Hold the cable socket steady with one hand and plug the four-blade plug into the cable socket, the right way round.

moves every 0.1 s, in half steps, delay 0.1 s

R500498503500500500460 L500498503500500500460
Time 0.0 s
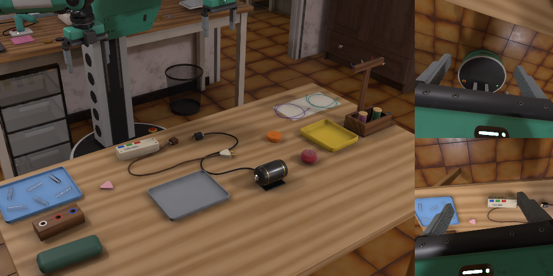C531 R407646601500600500578500562110e319602631 L509642668500600500422500437110e542598754

R513502503500506500460 L501504493500494503460
R532508502500516500460 L500510474499488507460
R551514500500526500473 L501518457499480514473
R568520498500532500500 L500526443498472519500
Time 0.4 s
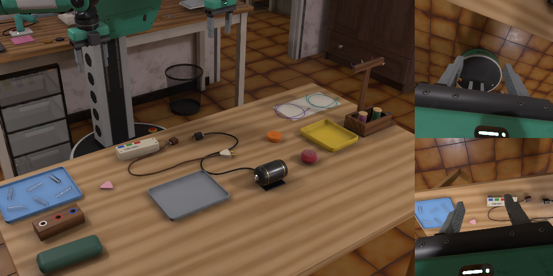C531 R411647600500600501583500555060e322602630 L509643663496600500426497432060e542599752

R575524499500536500500 L500530439498468519500
R575526499501538498500 L499530438498468519500
R574528501501538498500 L498530439498470519500
R572528499500538500500e574496488 L498532439498470519500
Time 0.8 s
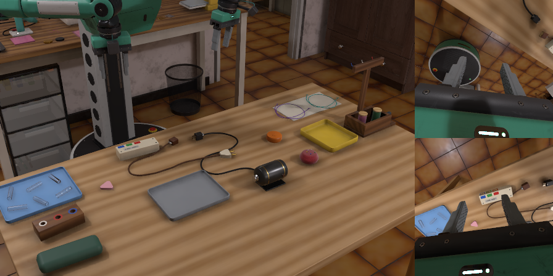C531 R430654599500600502597499526059e340601625 L510651647480598496448486416060e537608741

R571530501500538500500 L499534440498468519500
R572530499498538499500 L499536440496468517500
R571534498498538499500 L499540440496468517500
R568538498501538498500 L500542443497468520500
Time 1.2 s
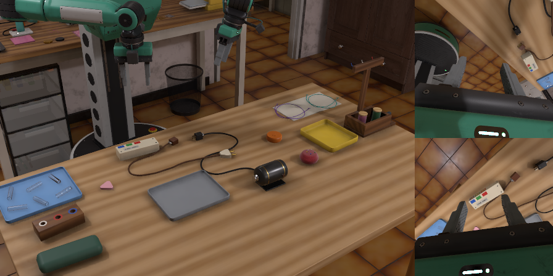C531 R444661599500600502600500500059e352601623 L510659635470595489470480407060e533613735

R567540500501538498500 L501544447497468520500
R566544501498538499500 L499546450498468519500
R561546500498536499500 L499550453498470519500
R557550500500536500500 L499554456498470519500
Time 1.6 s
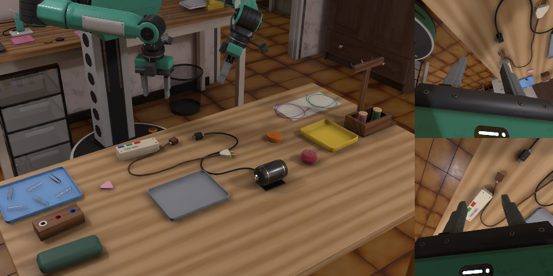C531 R459671598501600502596500471059e367605623 L510670623459589480496476403060e527622728

R551556500500538500500 L500556462498468519500
R546562501500538497500e560532505 L501558467496468517500
R540566501500538497500e553532507 L500562474496468517500
R530570501500538500500 L498564480498468519500
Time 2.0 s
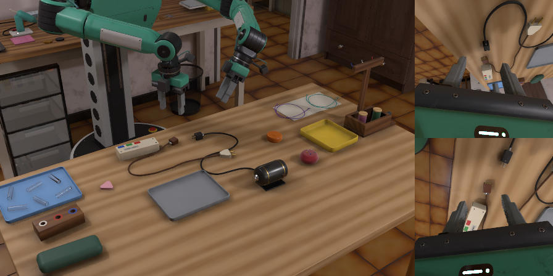C531 R470684598502600503583500445059e380611624 L510683614453582468523476406060e523632724

R519562502500532500500 L500556487498472519500
R509546502498524499500 L499542494497480513500
R502528501498514499500 L499524502498488506500
L497506503
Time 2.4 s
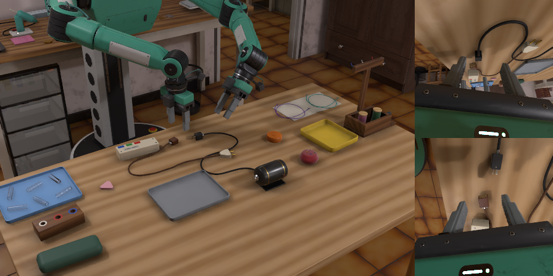C531 R474697597502600502569500428059e386617625 L510695611451576458543479412060e522642726

R499500502500502500500 L497498503500498500500
hold
L500498503
hold
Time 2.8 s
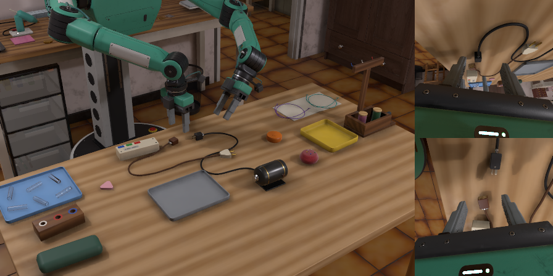C531 R474698597502600502568500426059e387618625 L510695611451576457544479413060e523643727

R499496504
R498494506
hold
hold
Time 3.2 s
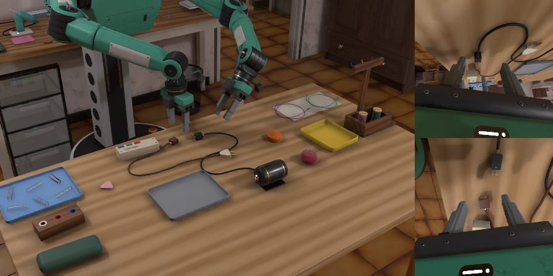C531 R474697598502600502568500426059e386618625 L510695611451576457544479413060e523643727

R499498502501500498486 L497498503500500500474
R497502500504500495500 L487498497
R491506498508500491500 L472498490
R488512496513500484500 L461498484
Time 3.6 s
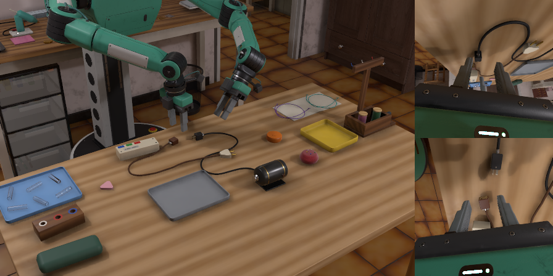C531 R473698598505600505568500427045e385619625 L508695610451576457544479413034e522643726

R488516493515500481500 L454498481500498500500
R488518496517498483500 L449500480
R490518497517498483500 L452506480500498500500
R491520498517500483500 L455514482
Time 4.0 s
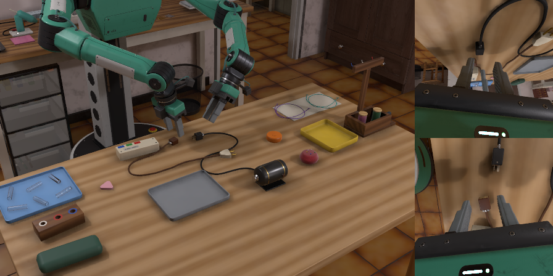C531 R471702596518597517568500427045e378625623 L498696605451576457545479413034e517643722

R491520498518500481500 L461524484
R494520498516500480500 L476538491498498499500
R496520499515500481500 L487544497
R499516502513500487500 L496538502
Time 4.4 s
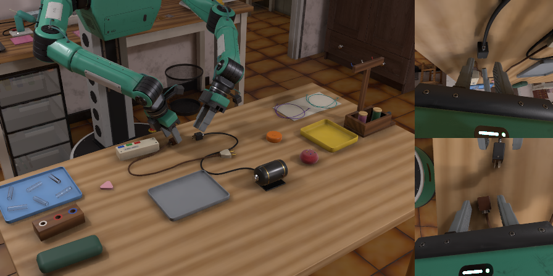C531 R469707595531591529568500427045e373633622 L491703601452576456546479414034e511646718

R500510503510500490500 L499528504
R499504504 L501512506
hold
hold
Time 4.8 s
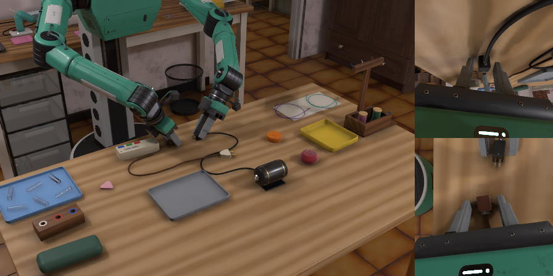C531 R469710595536587534568500427045e371638623 L491709601452576456546479414034e508649717

hold
L500498503
hold
hold
R502498504
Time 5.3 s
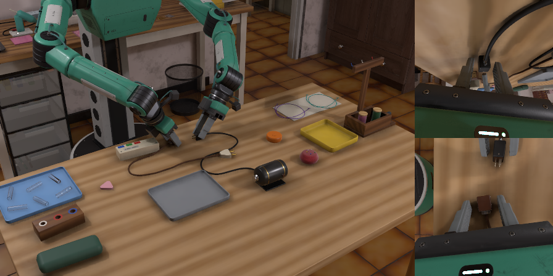C531 R469709595536587534568500427045e371638623 L491709601452576456546479414034e508649717

hold
hold
hold
R499498502500500500460 L499498504500500500466
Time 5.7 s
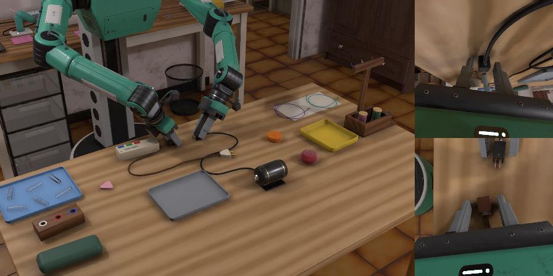C531 R469710595536587534568500427045e371638623 L491709601452576456546479414034e508649717

R499498502500500500460
R500496503500500500460
R500496503500500500478
hold
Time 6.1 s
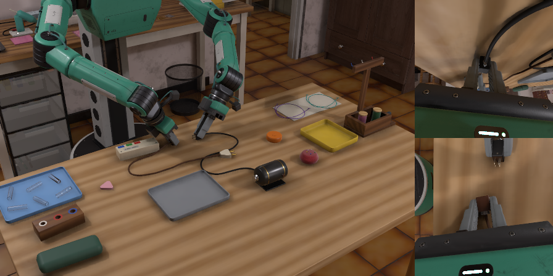C531 R469709595536587534568500427021e371638623 L491709601452576456546479414017e508649717

hold
R500490503 L499486504497500497500
R500478503 L497468503491502492500
R502464501501502498500 L499452502484504485500
R500458500506504499500 L494444501478506480500e539466519
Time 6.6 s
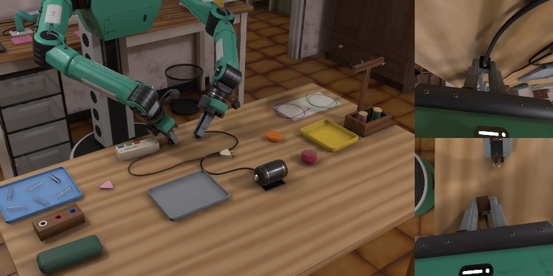C531 R469708595536587534568500427021e371637623 L491706601454576454545475414017e511648719

R500460500511504499500 L487446497476506478500e532466515
R501464498515506497500 L485452493476506478500
R502470494517508495500 L483464492476506478500
R502476494518508497500 L481474492476506476500
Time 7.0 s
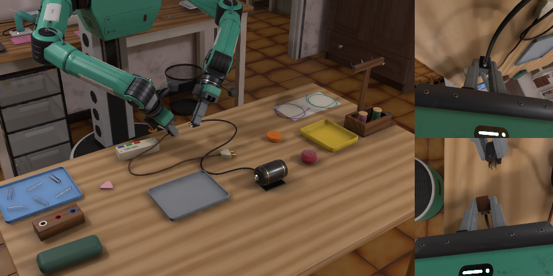C531 R469699594539583540566505425021e371635622 L488695600465574443535454418017e519640723

R502482494518508497500 L481480492476506476500
R501486496518508497500 L483488492475506477500
R503490497517508498500 L487494494475506477500
R503494497517508498500 L487496497476506478500
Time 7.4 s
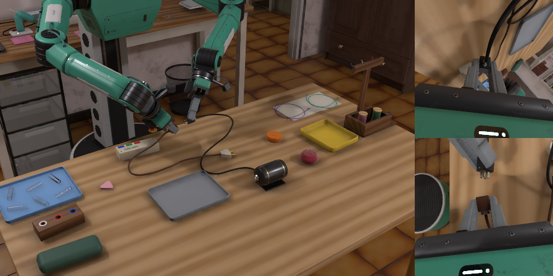C531 R470696592544576548561514422021e374637623 L484691597475568431521435427017e521636723

R501496498517508495500 L490498500478506477500
R500496500517508495500 L494498501476506476500
R499498504517506498500 L495498503475506477500
R499498504517508498500 L496498505476506478500
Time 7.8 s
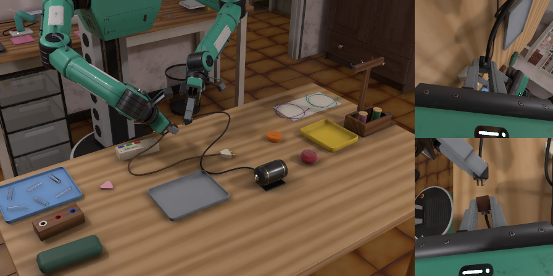C531 R470695591549568555557523421021e376640624 L482691596483559421504420440017e522633724

R500498503515508497500 L499496502478506480500
R497498503513506497500 L499496502483504483500
L497498503489502491500
L500498503495500496500
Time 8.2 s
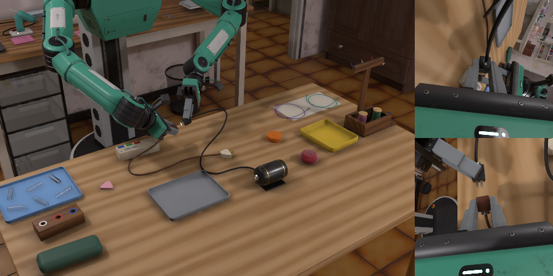C531 R470695591553560560553532421021e378643625 L482691596488548413489412453017e523642727

R502496504500500500500
hold
hold
R499498504
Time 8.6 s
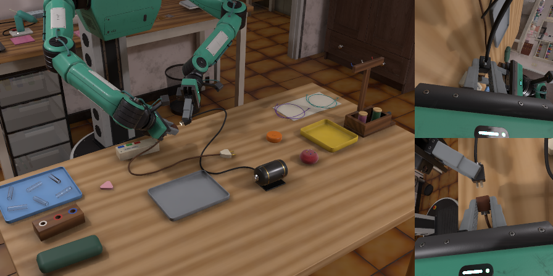C531 R470695591553560560553532422021e379643625 L482691596488547412487412455017e523644727

L499496504
R498498506 L499496507
hold
hold
hold
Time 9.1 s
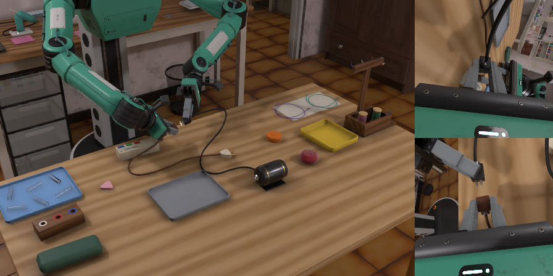C531 R470695591553560560553532422021e378643625 L482691596488547412487412454017e524644728

L493500497500500497500
L488504493498498496500
L487504494
L491502498
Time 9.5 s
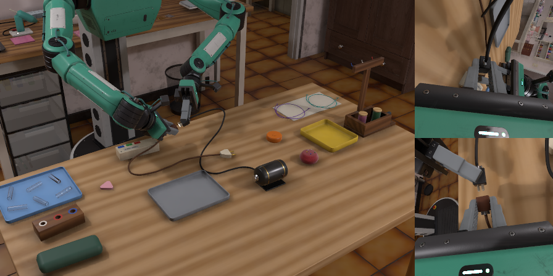C531 R470695591553560560553532422021e378643625 L480692595490547412486412455017e522645727

hold
hold
hold
L496498502
L494500501
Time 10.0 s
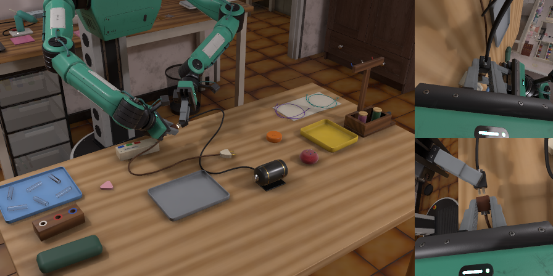C531 R470695591553560560553532422021e378643625 L479692594490547412486412455017e521646726

L493500499
L493500499
L491502498
L487502497
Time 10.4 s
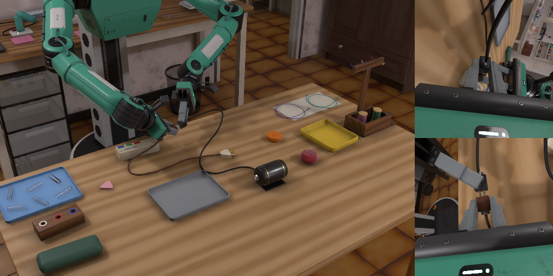C531 R470695591553560560553532421021e378643625 L478693593490547412486412455017e520647725

L484502497
R502494507501500498500 L483504496
L484504497
R508494509
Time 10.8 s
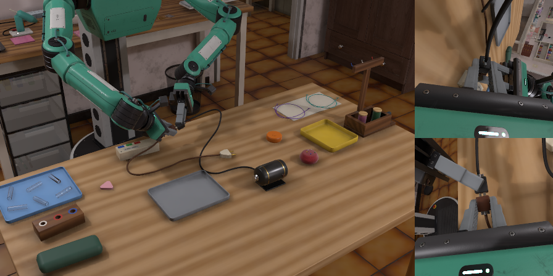C531 R469696590553560560552533421021e378643625 L476693592491546412486412455017e518648724

hold
hold
R511490512 L487502500
R514488514 L484502497
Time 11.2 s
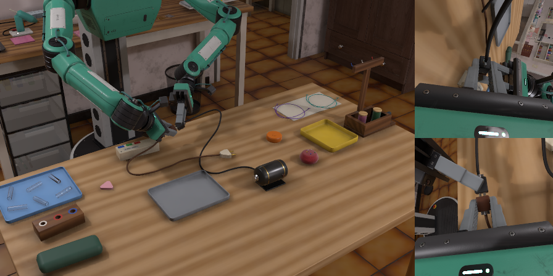C531 R469696590553560560552533421021e378643625 L477693592491546412486412455017e518648724

R519488515 L481504498e486492486
R522488518 L481504498e486492486
L478504498
L478504498
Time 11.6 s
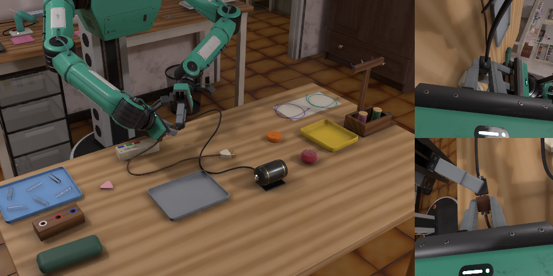C531 R470696590552561560552533421021e379643625 L477693592492546412486412455017e518648724

hold
hold
R512490514 L487500503
R507492513 L495498506
R502494510 L499496507
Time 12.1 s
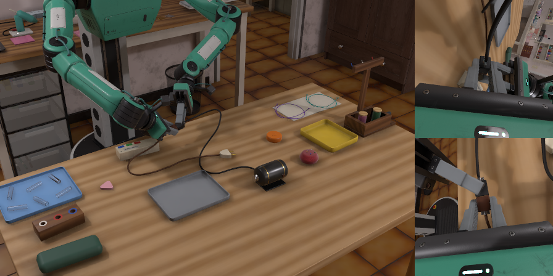C531 R470695591553560560552533421021e379643625 L477693592492546412486412455017e518647724

R499498504 L504496508
R497498503 L505496507
hold
hold
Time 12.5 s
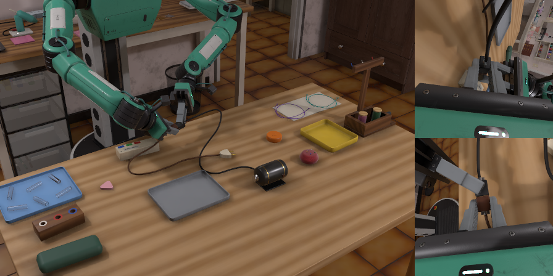C531 R470695591553559561553533422021e378643625 L477693593490547412486412455017e519646724

L500496503500500500531
L499496504
L502488520
R500496503497500500500 L509478540
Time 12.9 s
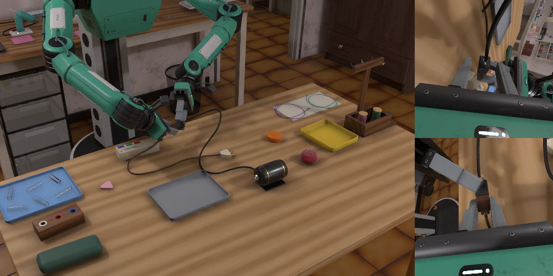C531 R470695591553559561553533422021e378643625 L477693593490547412486412454048e519646724

R501496506492498501500 L519468556
R501496506485494503500 L530462565500500500540
R499500507476492504500 L538460564500500500540
R501504508471492505500 L544462561500500500540
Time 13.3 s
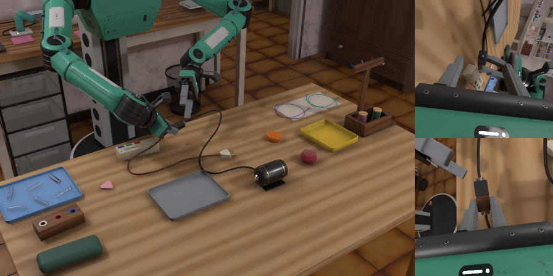C531 R470695591550565557555527421021e377642624 L482686606490547412486412455080e529644733

R501514508469490506500e494478495 L549464557500500500522e547464550
R501522508469490506500 L551464551
R501534508469490506500 L546470542
R501540506471490507500 L532480531
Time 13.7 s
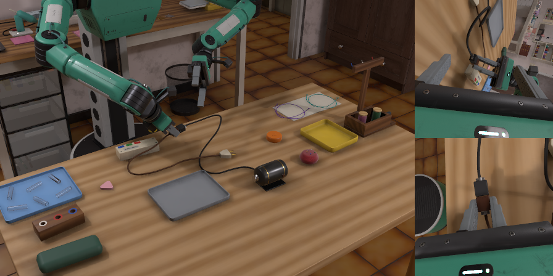C531 R470700593544579543560511421021e373637623 L492678617491547412486412455110e540638745

R500538503475492506500 L516490515
R502530501482494503500 L506496505
R499522502
R499512502
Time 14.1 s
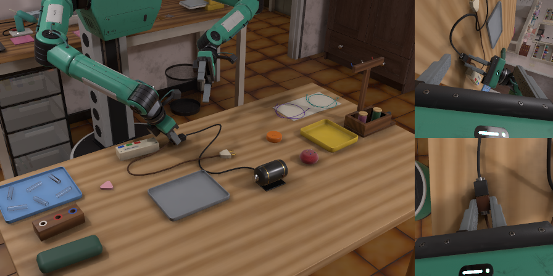C531 R471708593538587532564500424021e373637623 L496676620490547412486412455110e543635750

hold
hold
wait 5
R499496502498500499525
hold
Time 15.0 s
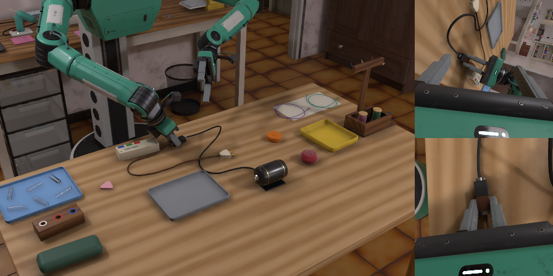C531 R471710593538587532564500423021e373638623 L496676620490547412486412455110e543635750

hold
R500498503
R500486503
R499464502
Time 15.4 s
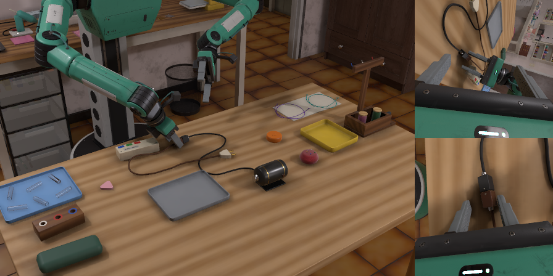C531 R471709593539587532564500423046e372637623 L496676620490547412486412455110e543635750

R493442497
R485426493
R479418488500500500540
R474418484502500501540
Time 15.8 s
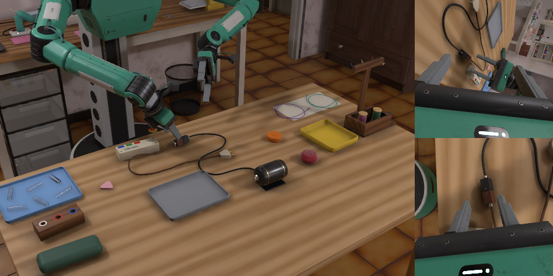C531 R469698591539587532564499423046e369632622 L496676620490547412486412455110e543635750

R472430480502500501540e491468498
R477448484500500500530e497474497
R483468489
R493486497
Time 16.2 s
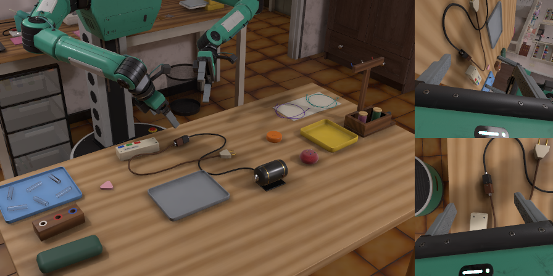C531 R463682587539587532564500423110e365624621 L496676620490547412486412455110e543635750

hold
hold
hold
hold
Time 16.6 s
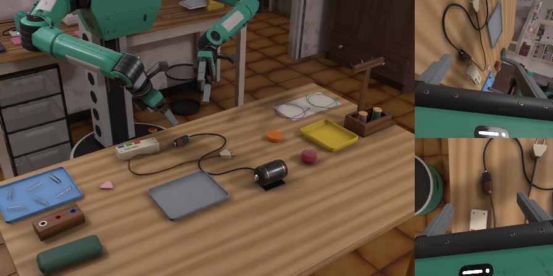C531 R463682586538587532564500423110e365624621 L496676620490547412486412455110e543635750

hold
hold
hold
hold
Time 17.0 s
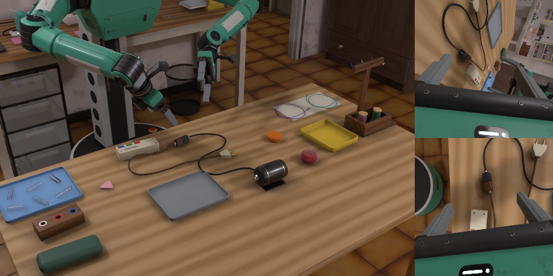C531 R463682586538587532564500423110e365624621 L496676620490547412486412455110e543635750

hold
hold
hold
hold
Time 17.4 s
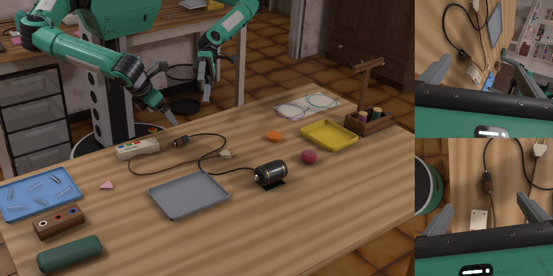C531 R463682586538587532564500423110e365624621 L496676620490547412486412455110e543635750

done
